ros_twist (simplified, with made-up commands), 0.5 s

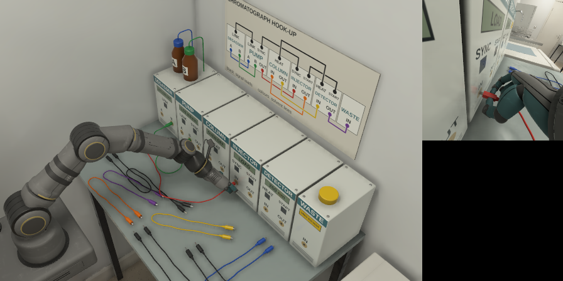R 644 -169 51, 55 -2 -83, -5 -100 0, 2, tips 15 28 90, 17 47 92, 5 38 52. Base. Camera 22 -898 1163, 43 59 -68, 80 -61 -1

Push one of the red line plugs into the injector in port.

twist: {linear: {x: 0.000, y: 0.000, z: 0.000}, angular: {x: 0.00, y: 0.00, z: 0.01}}
gripper: {position: 0.000}
thumb: {thumb_x: 0.001, thumb_y: 0.007, thumb_z: -0.006}
index: {index_x: 0.002, index_y: -0.005, index_z: -0.005}
middle: {middle_x: 0.000, middle_y: 0.000, middle_z: 0.000}
cmd_vel: {linear: {x: 0.000, y: 0.000}, angular: {z: 0.000}}
